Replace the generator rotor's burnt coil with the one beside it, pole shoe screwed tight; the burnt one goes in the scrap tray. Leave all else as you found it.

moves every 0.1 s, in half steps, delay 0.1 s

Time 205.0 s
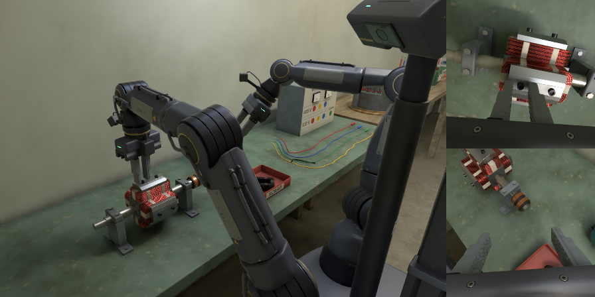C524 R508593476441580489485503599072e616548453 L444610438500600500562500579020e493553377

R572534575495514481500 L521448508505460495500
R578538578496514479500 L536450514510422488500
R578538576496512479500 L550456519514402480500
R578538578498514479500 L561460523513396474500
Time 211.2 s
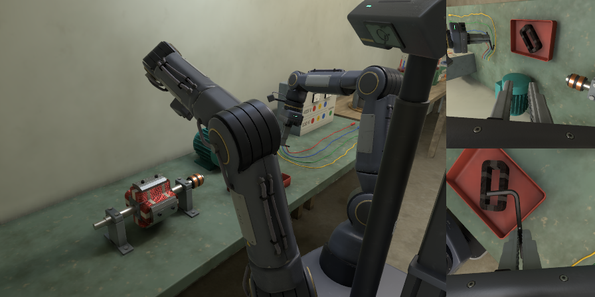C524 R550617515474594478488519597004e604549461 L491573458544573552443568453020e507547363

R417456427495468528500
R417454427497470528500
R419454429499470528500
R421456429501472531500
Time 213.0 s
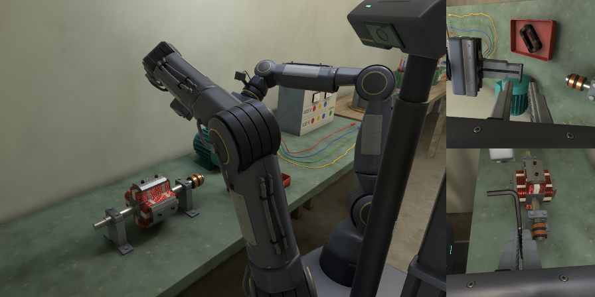C524 R500590471443568453430491571004e600548458 L491573458544573552443568453020e507547363

hold
R502500500
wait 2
L509512508
L517526519500498500500
L523538528e510498512
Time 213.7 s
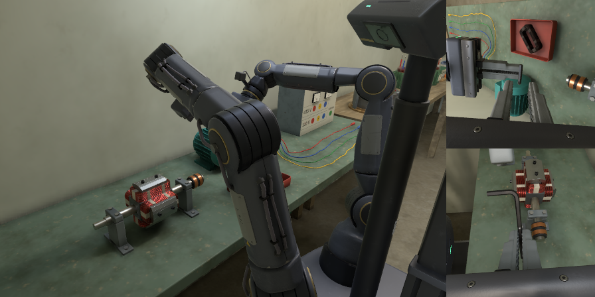C524 R500590472443568453430491571004e600548458 L492575460544573552444568453020e507547364

L527542531
L525538529
L519530521
L510516510
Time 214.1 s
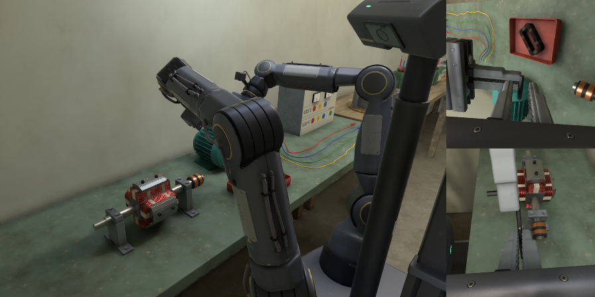C524 R500590472443568453430491571004e600548458 L497583466544573552444568452020e509547366

hold
L502498498
L502498498500500498480
hold
hold
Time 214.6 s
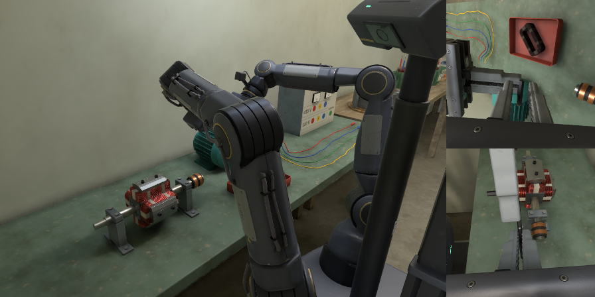C524 R500590472443568453430491571004e600548458 L498584467544573552444568452020e509547367

hold
hold
hold
hold
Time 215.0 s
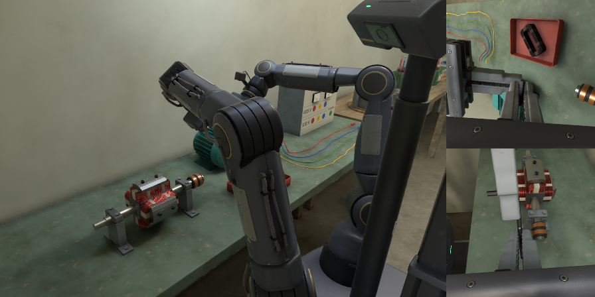C524 R500590472444568453430491571004e600548458 L498584467544573552444568453004e509547367

hold
R502498498500500500516
hold
hold
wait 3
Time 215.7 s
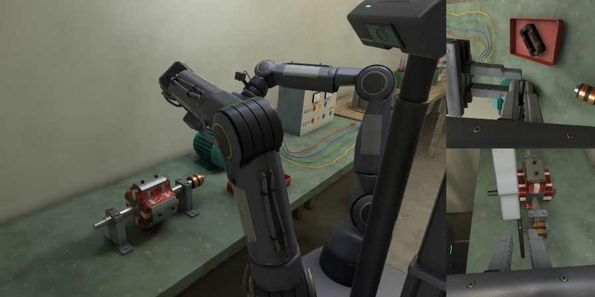C524 R500590472444568453430491571020e600548458 L498585467544573552444568452004e509547367

L495498493498496498500
L481500480495488493500
L465500468487484494500
L450500461480482497500
L439498463471482503500
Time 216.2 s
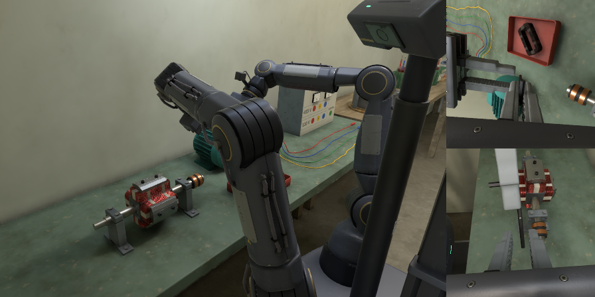C524 R500590472444568453430491571020e600548458 L494585464543574552450568446004e508547365

L435496466466480510500
L434494470463480516500
L434492470462480518500
L434492472463478516500
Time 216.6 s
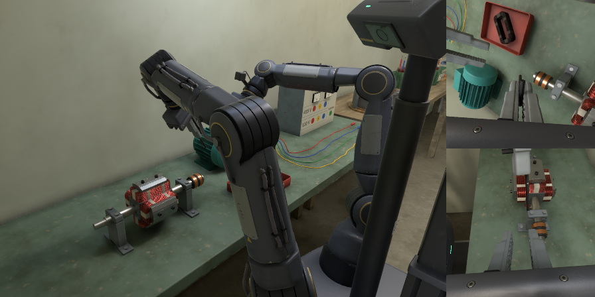C524 R500590472444568453430491571020e600548458 L481584456532586539456550426004e507547371

L432492472464476518500
L434492472466478520500
L434490470468478521500
L436496471470476521500
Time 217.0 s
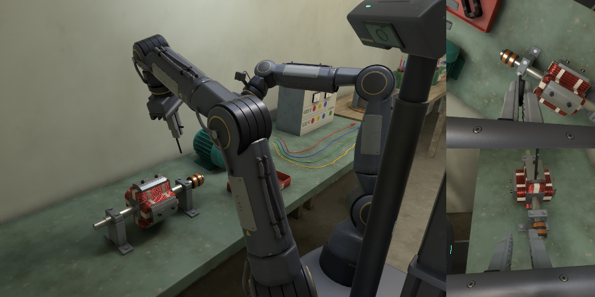C524 R500590472444568453430491571020e600548458 L467583451516597519465524409004e506550383

L444504474472476522500
L457516480479476517500e504514537
L478528488488478508500e509504516
L493526495498482502500
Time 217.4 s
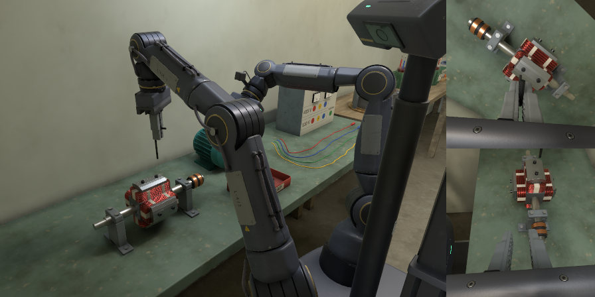C524 R500590472444568453430491571020e600548458 L455584446500600501480501402004e505554392

hold
L502502498
hold
hold
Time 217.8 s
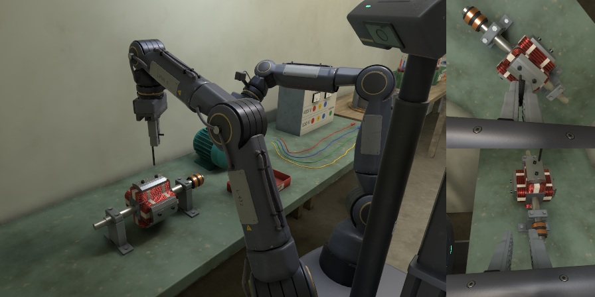C524 R500590472444568453430491571020e600548458 L454587445500600500488500401004e506553392

L504512501500484500500
L506526503500468498500
L506530503500462498500
L502526502500462500500
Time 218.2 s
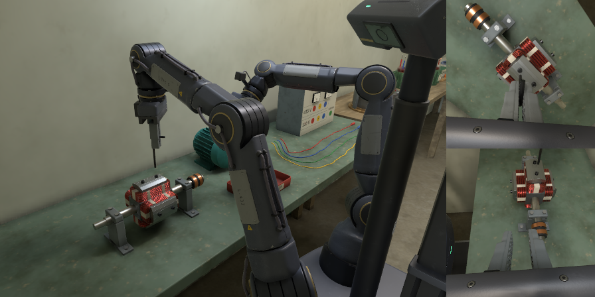C524 R500590472444568453430491571020e600548458 L454590446500600500498500400004e507553392

L502518502500470500500
L500512500500478500500
L500506498502488500500
hold
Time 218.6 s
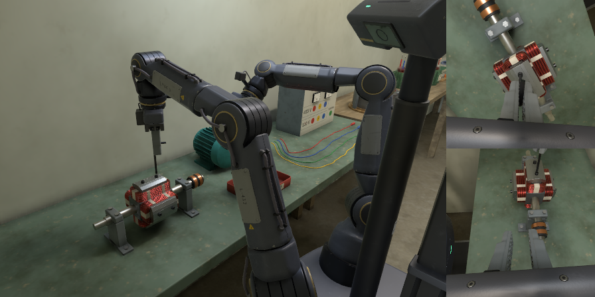C524 R500590472444568453430491571020e600548458 L454594446501600500520500402004e508553392

hold
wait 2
L500500498
L500502498500502500500
L501504496500516500500
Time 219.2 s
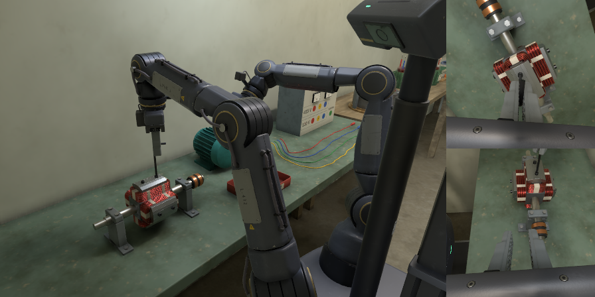C524 R500590472444568453430491571020e600548458 L454595446500600501522500402004e508552392

L503504496500530500500
L503504494500538500500
L501504494500540500500
L501504494500540500500
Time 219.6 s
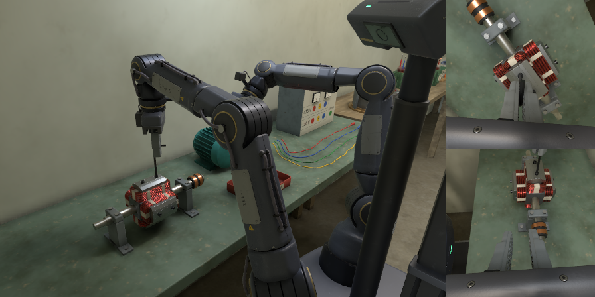C524 R500590472444568453430491571020e600548458 L454596446500600500504500400004e508552390

L501504494498542500500
L501504496498540500500
L501504494498540500500
L501504494500540500500
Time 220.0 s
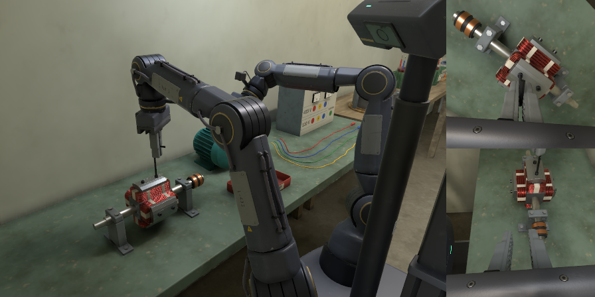C524 R500590472444568453430491571020e600548458 L454596445500600500475500403004e507552389

L499504494500540498500
L499504496498542498500
L499504496498540500500
L501504496500540500500
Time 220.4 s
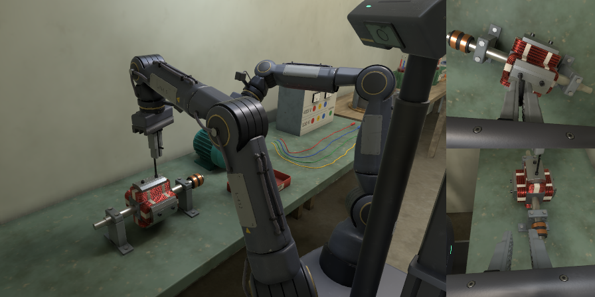C524 R500590472444568453430491571020e600548458 L454596445500600501449501414004e505552387

L499500494500540500500
L499500496500540500500
L499500496500540500500
L499502496500540500500
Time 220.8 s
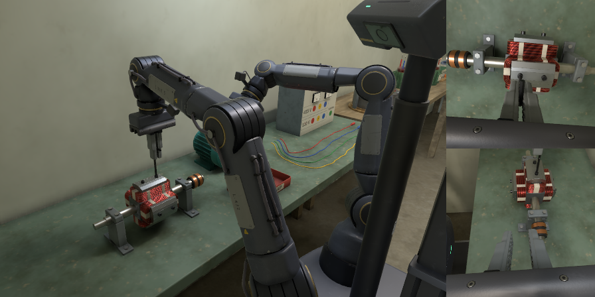C524 R500590472444568453430491571020e600548458 L453596444500600500427500432004e504552386

L502498498500496500500
hold
hold
hold
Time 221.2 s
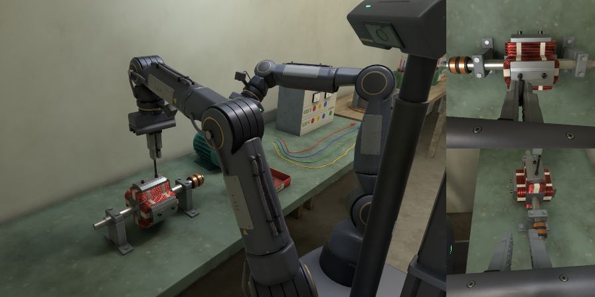C524 R500590472444568453430491571020e600548458 L453596444500600500423500436004e504552385

hold
L500500498500512500500
L500502498500526500500
L498502498500532500500
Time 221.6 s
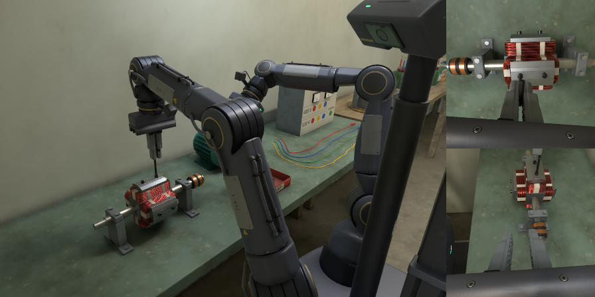C524 R500590472444568453430491571020e600548458 L453596444500600500419500441004e503552385

L498502498500532500500
L498502498500534500500
L498502498500534500500
L500502498500526500500
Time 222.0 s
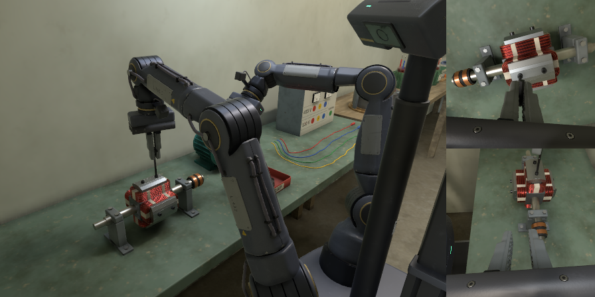C524 R500590472444568453430491571020e600548458 L453596444500600500408500460004e502552385

L500502498500518500500
L500502498500514500500
L500502498500514500500
L500502498500514500500
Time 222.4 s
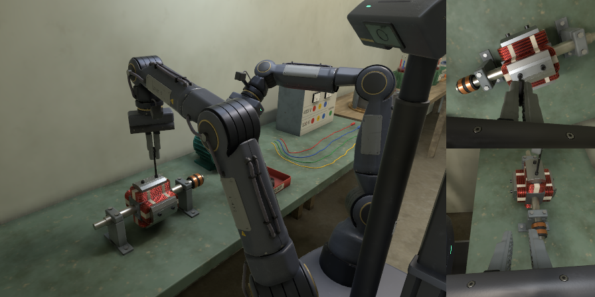C524 R500590472444568453430491571020e600548458 L453596444500600500405500470004e502552384

L500502498500514500500
L500502498500514500500
L500502498500514500500
L500502498500514500500
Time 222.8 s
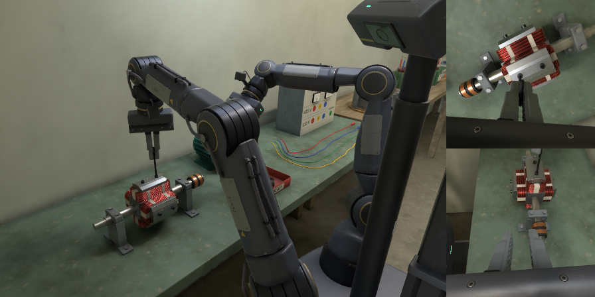C524 R500590472444568453430491571020e600548458 L452596444500600500402500478004e501552384

L500502498500514500500
L500502498500514500500
L500502498500514500500
hold
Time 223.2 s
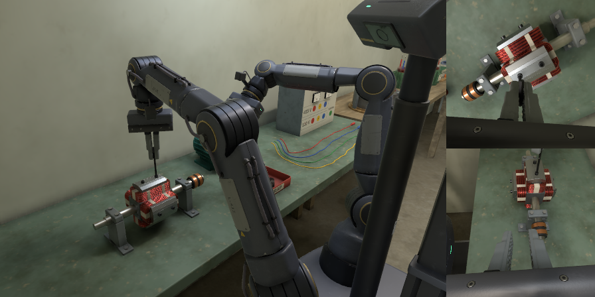C524 R500590472444568453430491571020e600548458 L452596444500600500401500485004e501552384

hold
L502502498500506500500
hold
hold
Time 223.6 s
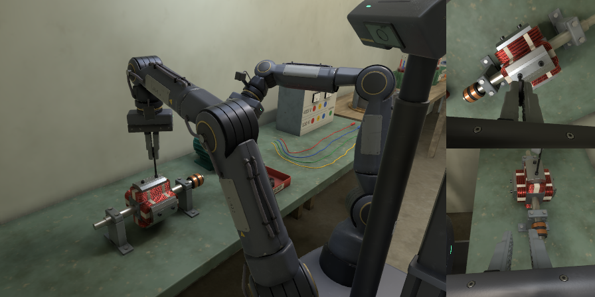C524 R500590472444568453430491571020e600548458 L452596444500600500401500488004e501552384

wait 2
L502502498500494498500
L502500498500484498500
L502494498500486500500
L502486498
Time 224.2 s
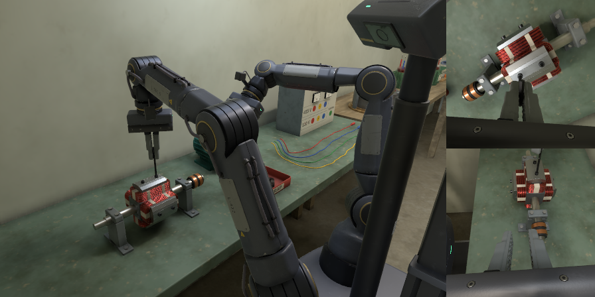C524 R500590472444568453430491571020e600548458 L452596444500600500401501483004e501552384

L502476498
L500474498500494500500
L497474495500466500500
L493474493500436500500
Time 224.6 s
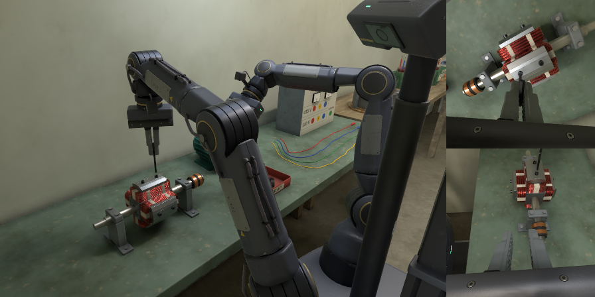C524 R500590472444568453430491571020e600548458 L452593444500600500402500479004e501552385

L488474486500418500500
L483476481500416500500
L478482476500414500500
L477490478500416498500
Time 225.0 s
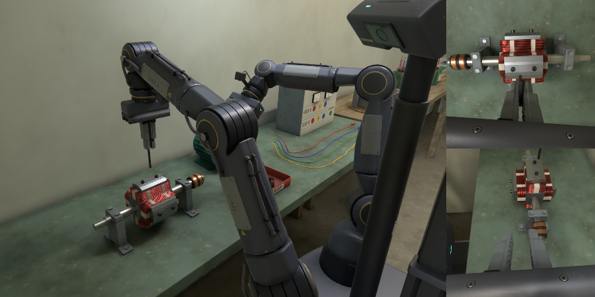C524 R500590472444568453430491571020e600548458 L450587441500600500426500433004e501553387

L485502483500416500500e504502511
L493508491500420500500e510500510
L501506496500450500500
L500502498
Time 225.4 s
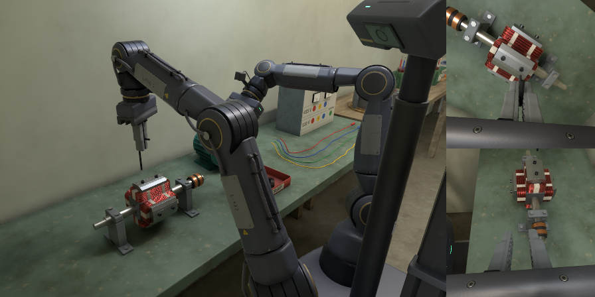C524 R500590472444568453430491571020e600548458 L446587438501600500476500403004e501553388

hold
hold
L502510498500484500500
L504522501498468500500
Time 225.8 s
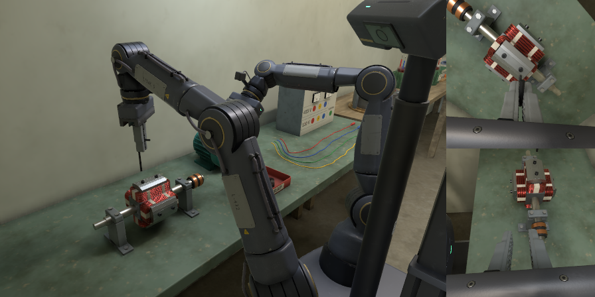C524 R500590472444568453430491571020e600548458 L446588438501600500485500401004e502553388

L504526501498462500500
L502526502500464500500
L500518500502470502500
L500512500500478502500
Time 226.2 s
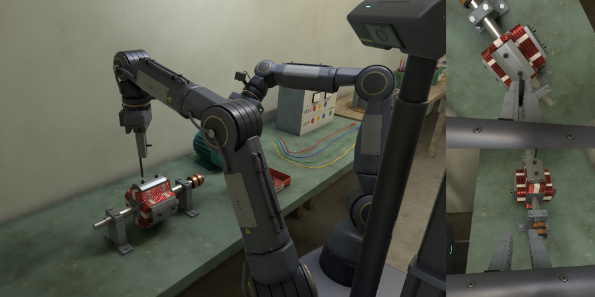C524 R500590472444568453430491571020e600548458 L446593438501600500509499400004e503553388

L502504498500488500500
L502502498
L500498498500498500500
hold
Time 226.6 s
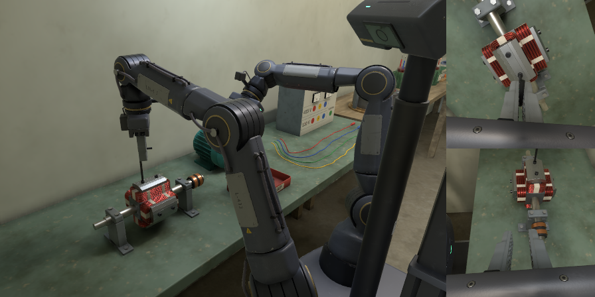C524 R500590472444568453430491571020e600548458 L446595439501600500519500402004e504552388

L502498498
hold
L502500498
L502504498500504500500
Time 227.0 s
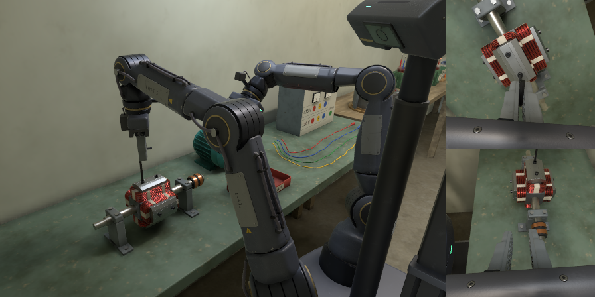C524 R500590472444568453430491571020e600548458 L446595439500600499520499402004e504553388

L502504498500516500500
L503504496500530500500
L501504494502538500500
L503506494500542500500
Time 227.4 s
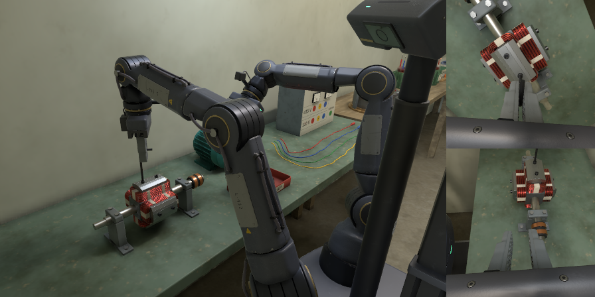C524 R500590472444568453430491571020e600548458 L446596438500600499509499400004e504552388

L503504496500542498500
L501504496498540498500
L501504496500540498500
L501504496500540500500
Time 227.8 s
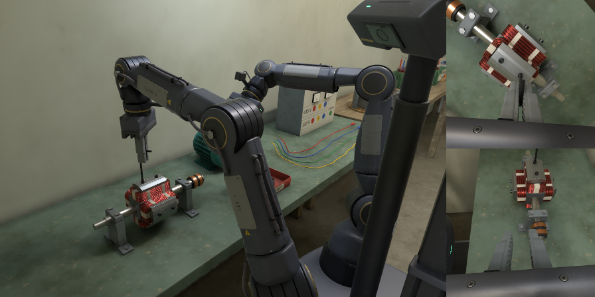C524 R500590472444568453430491571020e600548458 L446596438500600500480500402004e503552386

L501504496500540498500
L501504496500542498500
L501504496500542498500
L501504496500542500500
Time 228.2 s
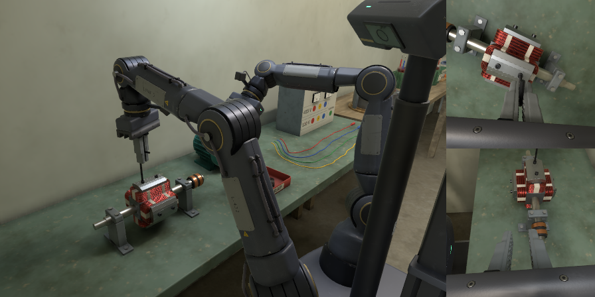C524 R500590472444568453430491571020e600548458 L446596437500600500453500412004e502552384

L501504496500540500500
L501500496500540500500
L501500496500540500500
L499502496500540500500
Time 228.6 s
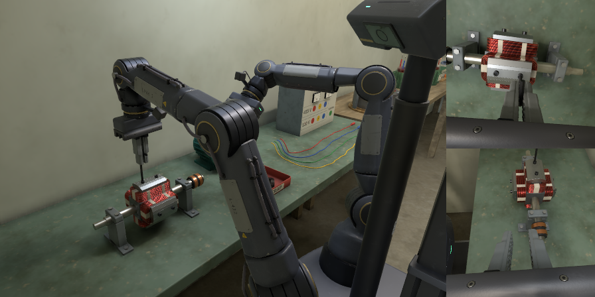C524 R500590472444568453430491571020e600548458 L446596437500600500429500429004e501552382

L499502496500540498500
L498502498500540498500
L502498498500490500500
hold
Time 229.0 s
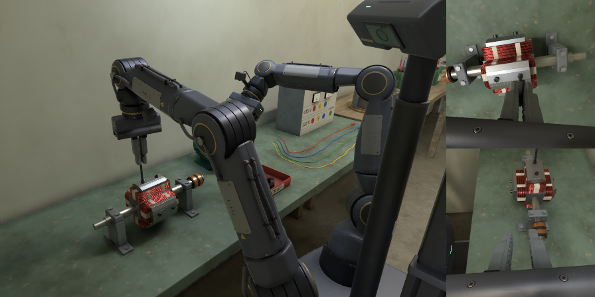C524 R500590472444568453430491571020e600548458 L445596436501600500413501451004e499552381

hold
L502498498500500500500
hold
L502500498500504500500
L500500498500516500500
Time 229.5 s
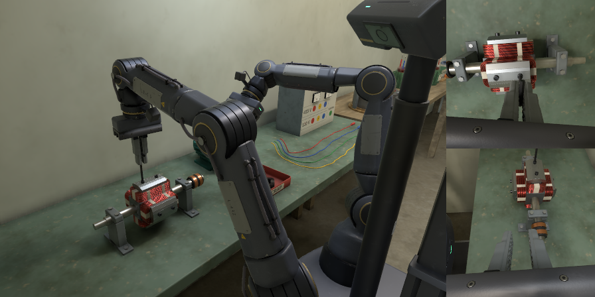C524 R500590472444568453430491571020e600548458 L445596436500600500419500442004e500552381

L498502498500526500500
L498502498500532500500
L498502498500534500500
L498502498500534500500
